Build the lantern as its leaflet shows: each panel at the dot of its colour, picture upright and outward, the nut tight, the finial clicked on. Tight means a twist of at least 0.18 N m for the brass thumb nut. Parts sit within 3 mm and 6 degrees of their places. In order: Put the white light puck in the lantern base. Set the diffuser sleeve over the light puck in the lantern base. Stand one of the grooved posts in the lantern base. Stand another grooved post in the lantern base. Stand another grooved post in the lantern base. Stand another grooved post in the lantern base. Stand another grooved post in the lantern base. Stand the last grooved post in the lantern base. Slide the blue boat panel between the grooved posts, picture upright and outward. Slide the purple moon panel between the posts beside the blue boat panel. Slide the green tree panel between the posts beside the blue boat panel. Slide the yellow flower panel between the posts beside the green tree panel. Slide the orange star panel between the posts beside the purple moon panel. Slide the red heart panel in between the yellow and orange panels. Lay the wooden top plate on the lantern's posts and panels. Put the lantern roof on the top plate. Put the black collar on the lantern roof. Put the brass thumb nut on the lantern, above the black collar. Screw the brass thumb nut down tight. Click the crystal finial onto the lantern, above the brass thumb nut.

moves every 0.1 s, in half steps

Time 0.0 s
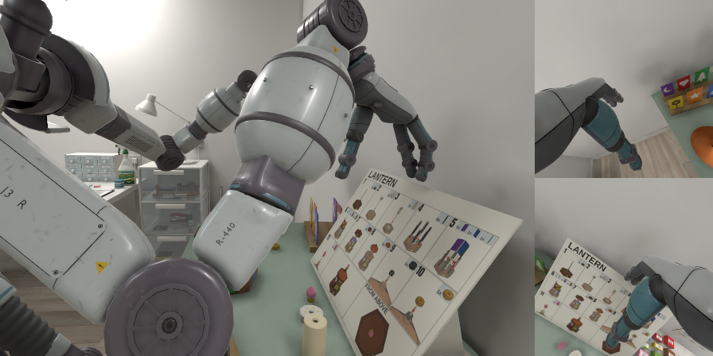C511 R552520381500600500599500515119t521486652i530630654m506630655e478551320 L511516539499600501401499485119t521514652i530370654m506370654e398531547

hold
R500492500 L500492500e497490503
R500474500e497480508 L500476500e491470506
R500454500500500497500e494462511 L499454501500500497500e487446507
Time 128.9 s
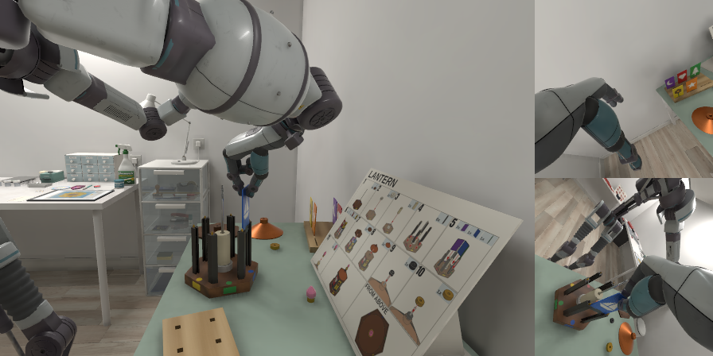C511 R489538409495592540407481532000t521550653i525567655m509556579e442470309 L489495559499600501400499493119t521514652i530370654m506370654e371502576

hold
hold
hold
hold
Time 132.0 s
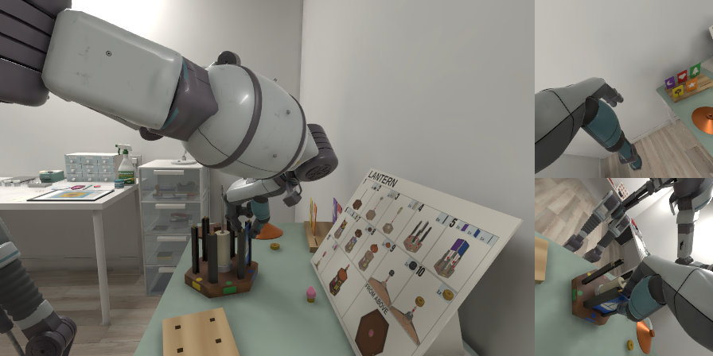C511 R489562409495592539407481532002t521542653i524574654m509555582e442481314 L489495558499600501400499493119t521514652i530370654m506370654e371502576

hold
Rm500502505
Rm500500503
Rm500500503
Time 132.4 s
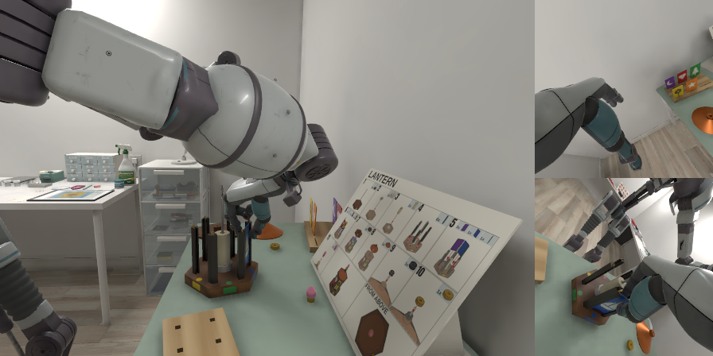C511 R489562409495592539407481532004t521541653i524576655m509555590e442481314 L489495558499600501400499493119t521514652i530370654m506370654e371502576

hold
Rm500500502
Li499500500m500508500
Li496500500m500532494
Li493500499m501561471
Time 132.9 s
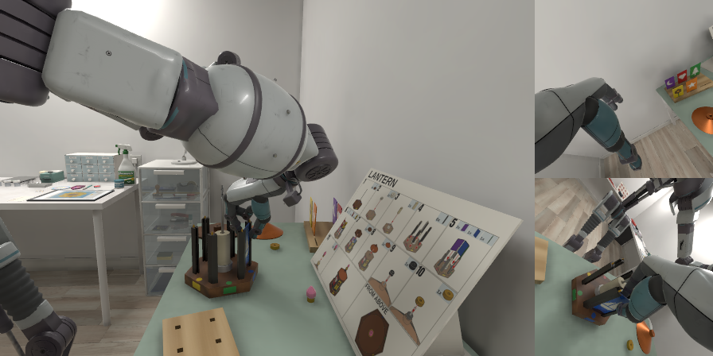C511 R489562409495592539407481532004t521541653i524576655m509555593e442481314 L489495558499600501400499493110t521514652i527371653m506394651e371502576

Li493500499m502562446
Lm502537453
hold
Lm501503491
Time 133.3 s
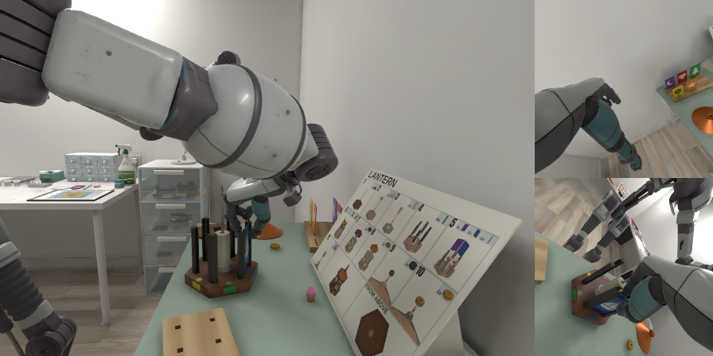C511 R489562409495592539407481532004t521541653i524576655m509555593e442481314 L489495558499600501400499493085t521514652i521371653m508445599e371502576

Lm501501494
hold
R500498500 Lt500499500i500507502
R500480500 L509506492501500499500t500496501i500511502
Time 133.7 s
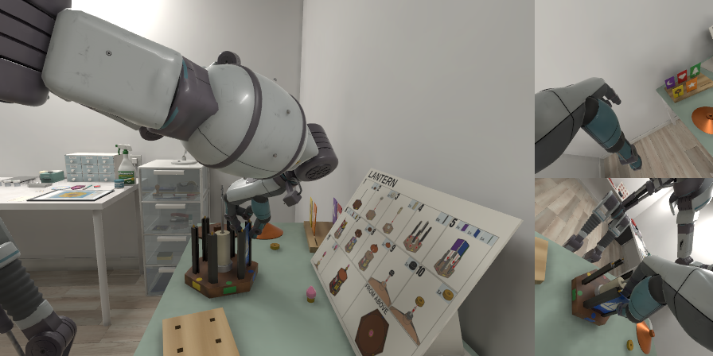C511 R489561409495592539407481532004t521541653i524576655m509555593e442481314 L489495558500600501400500493082t521513652i521375654m509446594e371502576

R500454500500502500500 L520516483504500499500t500493501i500513501
R506438494496512499500e495462474 L529522475506500500500t500491501i500511500
R509438486493522499500e489456463 L531524472507500499500t500490501i500510500
R513446479492530500500e483460457 L536528468507500499500t500489500i500510500
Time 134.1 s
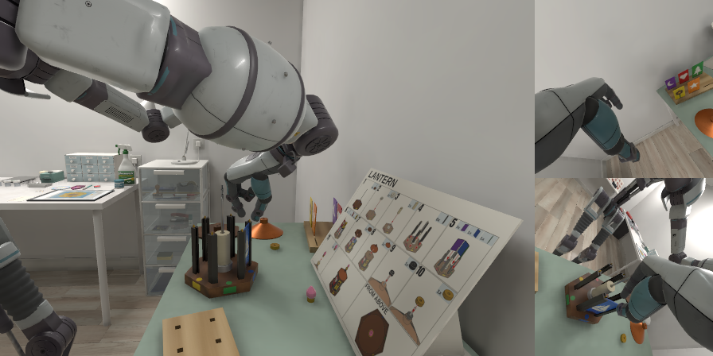C511 R490549407500593536411484542004t521541653i524576655m509555593e441474309 L495499554500600505400501493063t522502653i522391655m509446593e375504574

R512458477490534501500e478470457 L540532464509500497500t500489500i500511500
R513466476490536501500e476472459 L544534462509500497500t500489500i500511500
R516470476491536503500e478472460 L546534464509500497500t500490500i500510500
R514474477491536503500e479474464 L544536462509500497500t500490500i501510500
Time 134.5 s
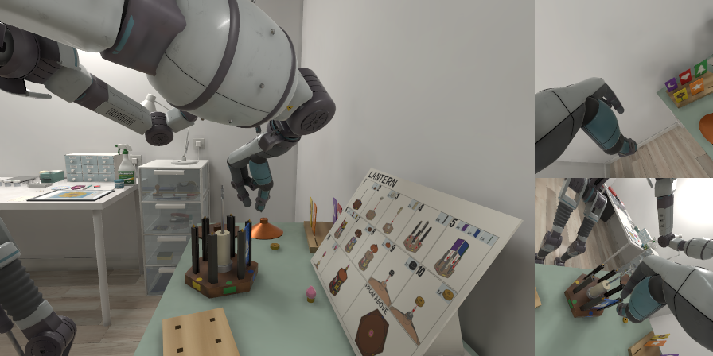C511 R493543402507596528425486565004t521541653i524576655m509555593e436468300 L504507546501599510400502493042t522488653i522404655m509446593e382508569

R514476477491536503500e481476466 L544536462509500497500t500490500i501510500
R516472479491536503500e480472469 L544530462510500496500t500490500i501511500
R513478476491538506500e480476472 L543536461509500497500t500490500i501511500
R517474478491538506500e480474474 L544534462509500497500t500490500i501506500
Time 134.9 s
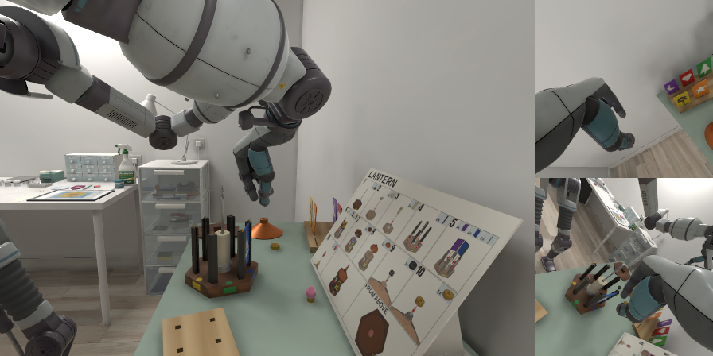C511 R497537397510598518446490584004t521541653i524576655m509555593e432463294 L514513538503599516400504493023t522475654i523418655m509446593e389511562

R517474478491536506500e482472476 L544532462509500497500t500489500i500504500
R514478477491536506500e485474479 L544538462509500497500t500489500i500503500
R516476479491536506500e482474479 L544538462510500496500t500497499i500504499m500500499
R519472479494538506500e485470481 L544532462510500496500i500500501
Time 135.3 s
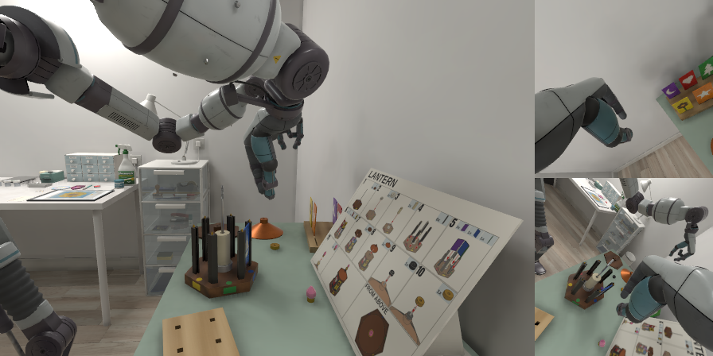C511 R500532392509599509470494595004t521541653i524576655m509555593e429457290 L523521531505597523400506493011t522466653i523422654m509446593e396514555

R516476476494538508500e486470483 L541534462509500497500t500498500i500500501
R514478475494536508500e486474483 L541538462509500497500t500495499i500503499
R517472478494536508500e486472486 L546532461510500496500t501484496i502515495m500500497
R517476478494536508500e486472489 L544532462510500496500t499500500i500499500m499500500
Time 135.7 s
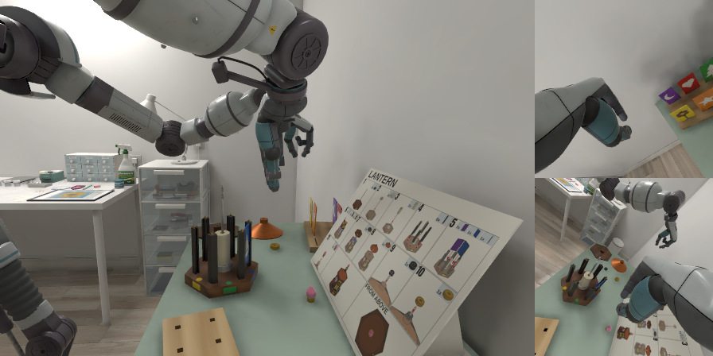C511 R503527387503600503498497600004t521541653i524576655m509555593e426451287 L532528523506596529401508494000t522457651i525430652m509446591e403516548

R517480478497536508500e487474490 L544536462509500497500t500502501i500498501
R516478482499532507500 L544536462509500497500t500497499i500504499m500500499
R511486483497526506500 L544538462509500497500t500502501i499496501m500500501
R507490490497514503500 L543536461509500497500i499495501
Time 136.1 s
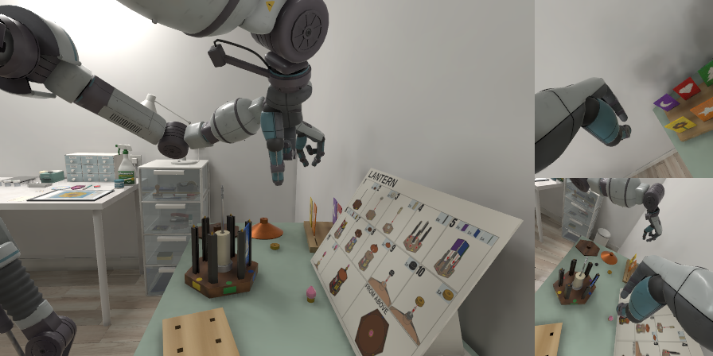C511 R506524383499600501519500598004t521541653i524576655m509555593e424446285 L542536515507594534401510494003t522460652i524426654m508446592e410518539

L544532462510500496500
R500500500500500500500 L544534462510498496500
L544536462509498497500
L544536462507500496500
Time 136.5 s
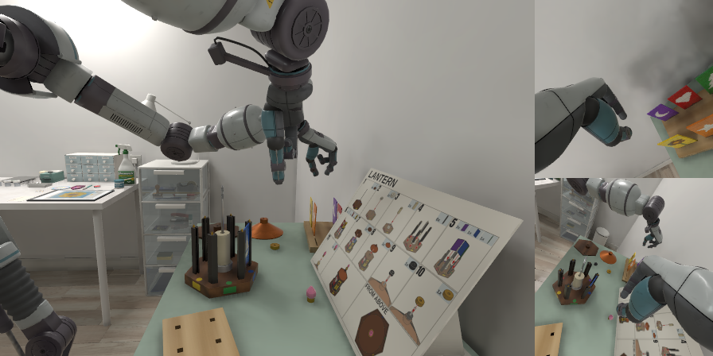C511 R506523383498600500519500598004t521541653i524576655m509555593e424445285 L551543508508591540401512493008t521462653i523422655m508446593e416518529

L543534464509500494500
L538536465509500497500
L537536466509500497500
L531536472506500497500
